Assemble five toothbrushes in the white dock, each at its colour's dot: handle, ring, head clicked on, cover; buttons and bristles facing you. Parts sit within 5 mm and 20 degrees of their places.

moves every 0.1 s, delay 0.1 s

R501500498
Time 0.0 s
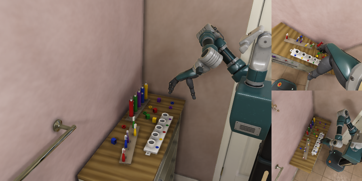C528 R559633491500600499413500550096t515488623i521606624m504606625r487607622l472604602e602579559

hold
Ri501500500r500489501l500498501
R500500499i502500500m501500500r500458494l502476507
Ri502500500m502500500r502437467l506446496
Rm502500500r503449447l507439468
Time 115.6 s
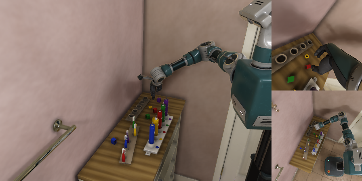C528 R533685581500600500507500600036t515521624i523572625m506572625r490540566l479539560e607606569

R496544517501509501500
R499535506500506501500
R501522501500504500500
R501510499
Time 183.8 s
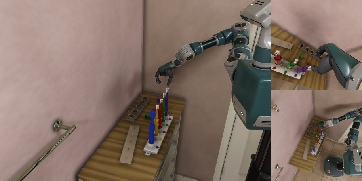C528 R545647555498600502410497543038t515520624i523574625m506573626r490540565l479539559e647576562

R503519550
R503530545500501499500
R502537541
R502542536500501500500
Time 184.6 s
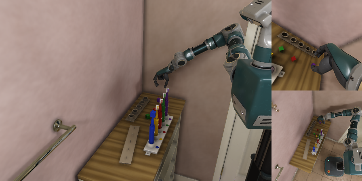C528 R547672593499600500411499545038t515520624i523574625m506574626r490541566l479539560e638581566

R503545531501501500500
R503543527
R502538523500501500500
R501529514
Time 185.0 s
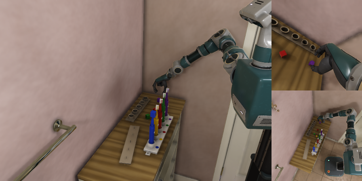C528 R547689605499600500411499546038t515520624i523574625m506574626r490541566l479539560e627589569

R500518506501501500500
R501507500
R501501497
hold
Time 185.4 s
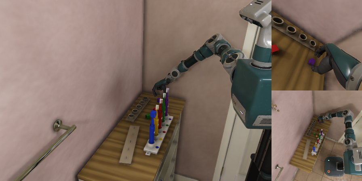C528 R547700612499600500412500547038t515520624i523574625m506574626r490541566l479539560e621595570

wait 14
R499499496
hold
hold
R500498496
hold
hold
R500504494t500502500i500499500m500499500
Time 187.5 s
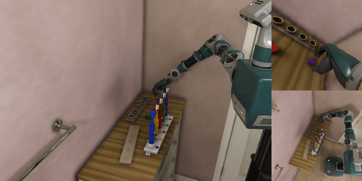C528 R547700612500600500412500547038t515520624i523574625m506574626r490541566l479539560e621595570

R500509493t501509499i500496500m500496499r500500498l500500499
R500513494t500503500i500498500m500498500r500500499l501500500
R499512496t500499500
R499507496t500497500r500500501l500500501
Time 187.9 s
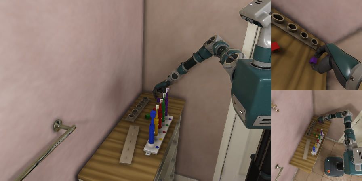C528 R548704611500600500412500547031t515525624i523571625m506571625r490541565l479539559e620597570

Rt500498500
hold
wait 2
Rt500502500i500497500m500497500
Rt500505500i500495500m500495500
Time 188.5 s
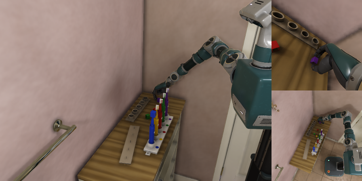C528 R547706611500600500412499547034t515523624i523571625m506571626r490541566l479539560e618598570

Ri500495500m500494500
Rt500504500i500495500m500494500
Rt500504500i500495500m500494500
Ri500495500m500494500
